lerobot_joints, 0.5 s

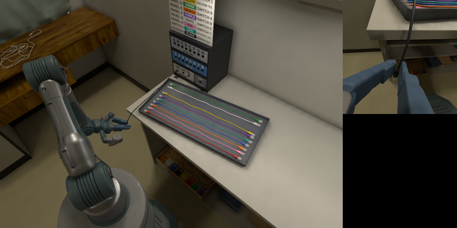R joints -70 50 127 -96 50 7, 350 336 697, 75 -15 -64, -31 -94 -14, 10. Torso joints 73. Base. Camera 61 -424 1681, 40 50 -77, 70 -71 -9
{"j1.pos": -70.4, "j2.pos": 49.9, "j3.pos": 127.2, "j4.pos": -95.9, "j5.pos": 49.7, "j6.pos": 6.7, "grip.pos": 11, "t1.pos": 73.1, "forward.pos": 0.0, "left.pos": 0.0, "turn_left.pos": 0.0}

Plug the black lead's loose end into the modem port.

{"j1.pos": -67.1, "j2.pos": 35.4, "j3.pos": 125.8, "j4.pos": -71.7, "j5.pos": 45.6, "j6.pos": 10.2, "grip.pos": 0, "t1.pos": 73.0, "forward.pos": 0.2, "left.pos": 0.0, "turn_left.pos": 0.0}
